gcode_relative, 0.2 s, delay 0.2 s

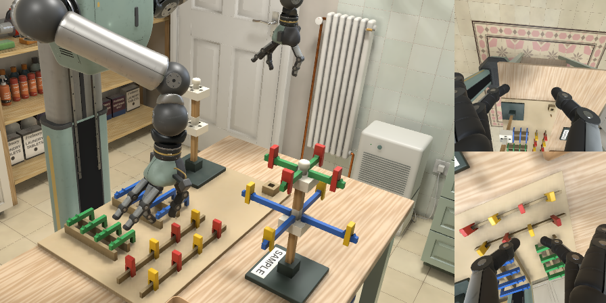R 594 -330 146, -1 -9 -100, -28 -96 9, 34, tips 0 -27 145, 23 103 129, 0 25 147, -23 103 129. L 479 403 296, -1 0 -100, 100 0 -1, 71, tips 0 46 145, 23 -103 129, 0 -43 147, -23 -102 129. Base. Camera 1214 -1026 795, -49 74 -46, 82 57 6

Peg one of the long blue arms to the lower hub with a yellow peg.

T1 G91 G1 X15.8 Y-29.6 Z-17.7 A-0.2 B0.6 C5.7 S34.1
T2 G91 G1 X0.0 Y-0.4 Z0.1 A0.0 B0.0 C0.0 S71.6
